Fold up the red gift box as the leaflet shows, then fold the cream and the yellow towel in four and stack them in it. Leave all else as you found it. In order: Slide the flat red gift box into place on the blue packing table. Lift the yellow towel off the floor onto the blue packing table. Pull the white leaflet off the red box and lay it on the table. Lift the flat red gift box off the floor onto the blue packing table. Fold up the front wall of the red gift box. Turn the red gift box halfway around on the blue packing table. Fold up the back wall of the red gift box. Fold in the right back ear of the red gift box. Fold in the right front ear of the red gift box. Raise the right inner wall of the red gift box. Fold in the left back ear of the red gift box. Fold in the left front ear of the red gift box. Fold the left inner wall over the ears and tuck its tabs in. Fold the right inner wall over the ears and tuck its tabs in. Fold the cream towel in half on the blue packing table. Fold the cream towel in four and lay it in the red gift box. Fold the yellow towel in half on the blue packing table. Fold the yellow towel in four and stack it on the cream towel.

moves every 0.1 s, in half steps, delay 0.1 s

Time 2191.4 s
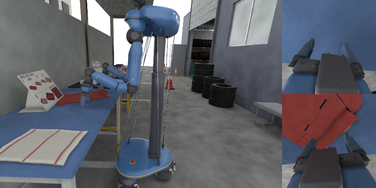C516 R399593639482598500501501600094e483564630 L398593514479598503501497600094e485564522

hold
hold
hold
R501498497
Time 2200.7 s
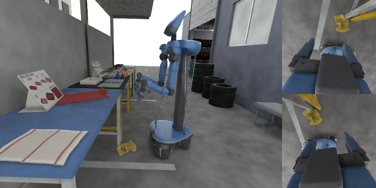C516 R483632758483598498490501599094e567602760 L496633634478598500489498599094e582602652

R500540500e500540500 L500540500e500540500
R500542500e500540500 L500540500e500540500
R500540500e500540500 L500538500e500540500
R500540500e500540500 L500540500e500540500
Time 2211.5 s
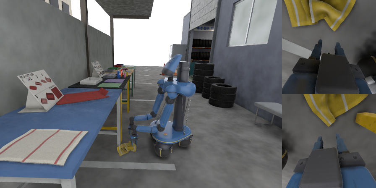C516 R471782728500600500401500488045e546711751 L483782666500600500594500533045e562712655

R495532484500466500500 L493536523500528500500
R495534484498468501500 L493536523500528500500
R497536483500468500500 L495536522500530500500
R495534482500466500500 L493536523501530502500
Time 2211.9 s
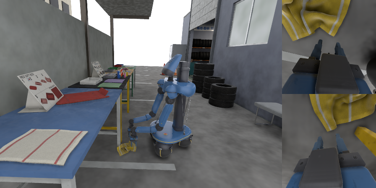C516 R470790724500600500407500463045e542709749 L482790671500600500599500511045e558711657

R495536482498466501500 L495540522501526502500
R495542484498468501500 L496544519500524500500
R497544488500476500500 L497544514500518500500
R497542492500486500500 L497538507
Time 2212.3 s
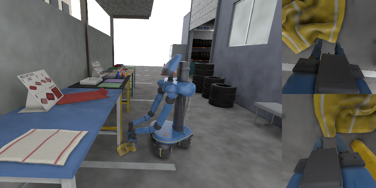C516 R469799721500600500418500443045e536707746 L481800675500600500600500493045e552709659

R499534498 L499530503500502500500
R500524500 L500520500
R500512500 L502510499
R500504500
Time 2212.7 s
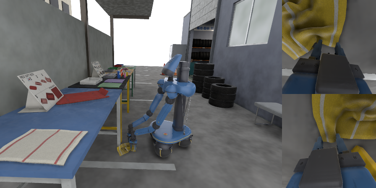C516 R468805721500600500419500441045e532705745 L481805676500600500600500492045e549708660

hold
hold
R501500497 L499502503
R502502496 L499502506
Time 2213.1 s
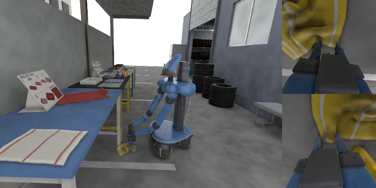C516 R469805720500600500419500441045e532704745 L481805676500600500600500492045e549708660

R503502493 L497502507
R503504493 L497506507
R501508494 L499508506
R501510497 L499510503
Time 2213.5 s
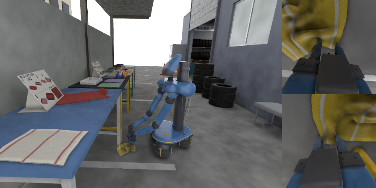C516 R469807719500600500419500441045e531704744 L480806677500600500600500492045e547707661

R500508500 L500508500
R501506502 L499504498
L499502498
L500502500
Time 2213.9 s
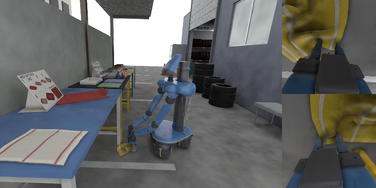C516 R469807719500600499419500441045e530703743 L480808677500600500600500492045e546706661

hold
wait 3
L500502500
hold
L500502500
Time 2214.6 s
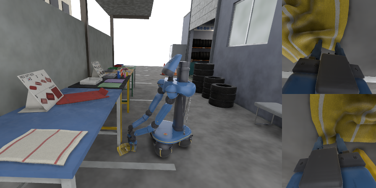C516 R469807719500600499419499441045e530703743 L480808677500600500600500492045e545706662

hold
L502502499
hold
R503504501 L500504500
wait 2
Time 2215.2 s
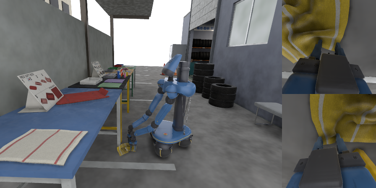C516 R469808719500600499419499441045e530703743 L480808677500600500600500492045e545706662

hold
R502504503502500499497 L502502499500500500497
hold
hold
L503502501500500500497
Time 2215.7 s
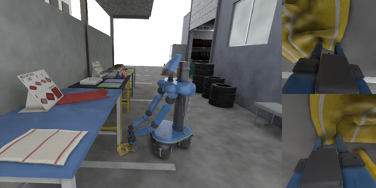C516 R469808719500600500419500441042e529703743 L480808677500600500600500492043e545706662

R503500501500500500497
L500504500500500500497
R500500500500500500497
L500502500500500500497
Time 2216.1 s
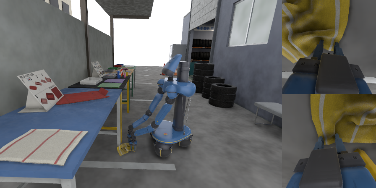C516 R469808719500600500419500441037e530703743 L480809677500600500600500492037e545706662

R500500500502500499497
L503502501500500500497
R500502500500500500497
L500502500502500499497
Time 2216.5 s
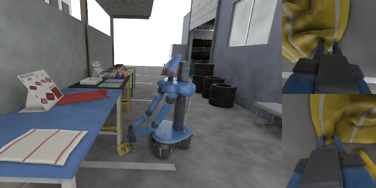C516 R469808719500600500419500441031e529703743 L480809677499600500600501492032e546706662

R501502502500500500497 L500504500
L500504500500500500497
R503502501500500500497 L500502500
L502502499500500500497
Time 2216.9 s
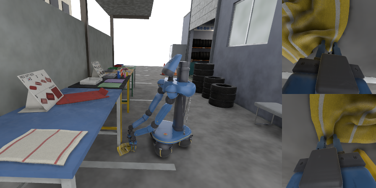C516 R469808719499600500419499441025e530703743 L480809677500600500600500492027e545706661

R502502499502500499497
L500504500500500500497
R501502502500500500497
L500502500500500500497
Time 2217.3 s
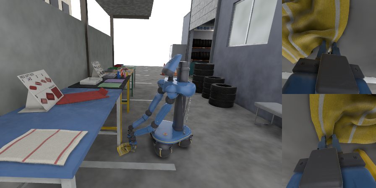C516 R469808719499600500419500441020e529703743 L480809677500600500600500492022e545706661

R501500502499500498497
L502504499500500500497
R500502500500500500497
L503504501500500500497
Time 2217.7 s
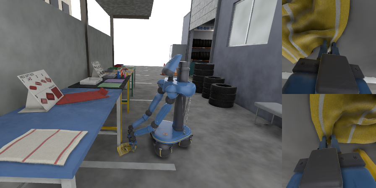C516 R469808719500600499419499441015e529703743 L480809677500600501600500492017e545706661

R500500500502500499497
L500504500500500500497
R503502501500500500497
L500502500500500500497
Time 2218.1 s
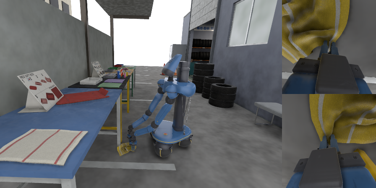C516 R469808719500600500419500441013e529703743 L480809677500600500600500492013e545706661

hold
L500504500500500500497
hold
L500502500498500501497
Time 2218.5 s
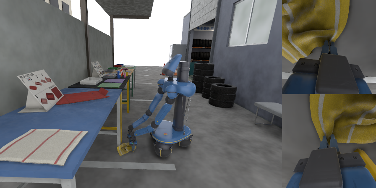C516 R469808719500600500419500441013e530703743 L480809677500600500600500492009e545706661

R500504500
hold
hold
R501502502
L498504501500500500507
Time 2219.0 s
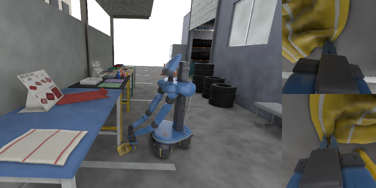C516 R469808719500600500419500441013e529703743 L480809677500600500600500492005e545706662

hold
L498502501
L500502500501500502500
hold
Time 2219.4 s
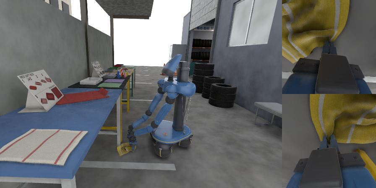C516 R469808719500600500419500441013e529703743 L480809677500600500600500492006e545706662

hold
hold
hold
L500504500
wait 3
R500494500500500500493 L500496500500500500490
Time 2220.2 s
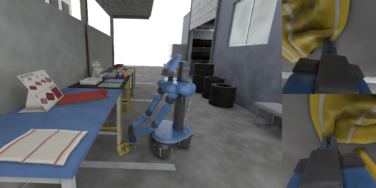C516 R469808719500600500419500441013e529703743 L480809677500600500600500492006e545706662

R500488500500500500493 L500488500
R501478502500500500493 L500480500
R503470501502502499500 L498470501500498500500
R504464500500508500500 L502462499500496500500
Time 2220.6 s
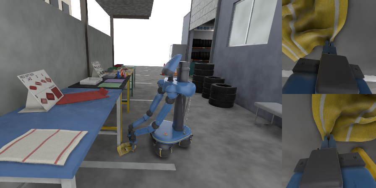C516 R469805719500600500419500441006e532705744 L480805677500600500600500492005e548707661

R508458502500512500500 L503456498500496500500
R512454504500516500500 L503454498500494500500
R512454504500520500500 L503454498500492500500
R513456506500520500500 L505456497502492499500
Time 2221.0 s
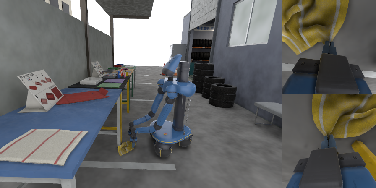C516 R472794720500600500412500452006e542709748 L481794677500600500600500497005e555710659

R513456506502520499500 L504454495502494499500
R512456504502518499500 L502454496499494498500
R508454502500514500500 L502454499499494498500
R507456503500512500500 L503456498500494500500
